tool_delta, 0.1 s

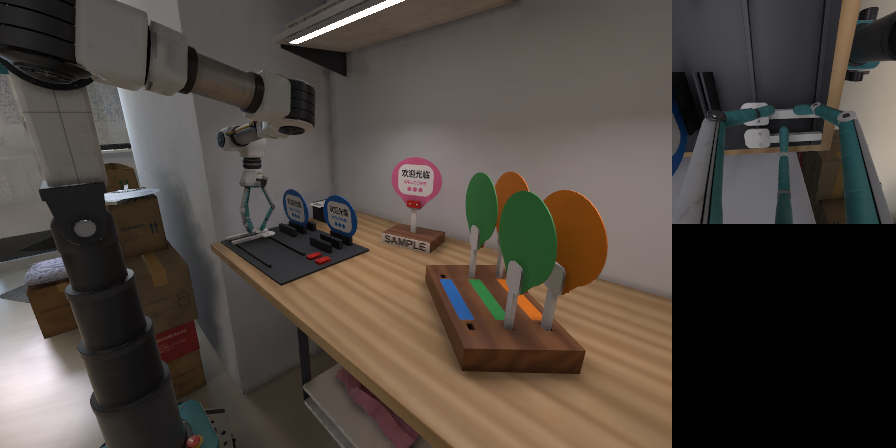R -293 332 1008, -7 100 -6, -98 -8 -17, 33, tips 0 -23 199, 20 12 200, -20 12 199. Base. Camera 1209, -1 31 95, 100 4 0

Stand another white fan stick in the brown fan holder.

R499498516501500499499t500501500i499499500m500500500
